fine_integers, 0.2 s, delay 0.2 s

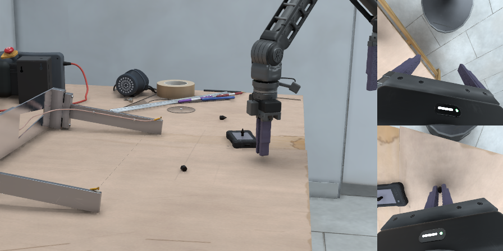R 424 -384 29, 0 -1 -100, 32 95 -1, 12. L 418 11 262, 0 0 -100, 0 100 0, 110. Camera 1531 817 518, -56 -79 -25, -81 58 1
42382,-38374,2921,-5140,-30973,105,1204,41753,1093,26229,-8,-31400,-4,11000

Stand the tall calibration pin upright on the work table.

42303,-38416,2514,-5118,-31000,122,0,41747,1107,26227,-7,-31404,10,11000
